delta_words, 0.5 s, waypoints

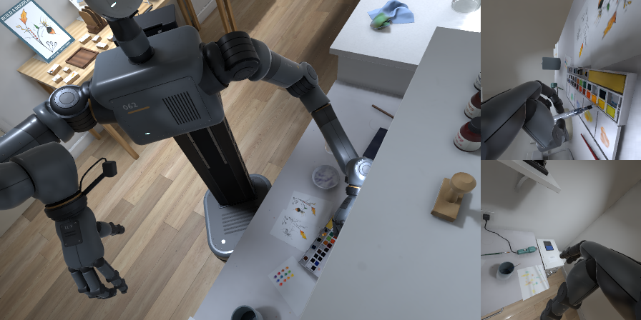R -369 538 154, 0 100 0, 17 0 -98, 96, tips 17 -13 122, 29 106 123, 6 107 125, -18 107 121. L 143 995 302, 26 66 -70, 87 15 46, 1, tips 18 -33 108, 25 -57 109, 6 -44 69, -13 -41 62. Base. Camera 1796, -19 82 54, 98 22 0

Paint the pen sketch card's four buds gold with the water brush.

R right 0 L right 4 down 1 away 2 close 1t501497499i500502499m500500501r500500500 B501500500
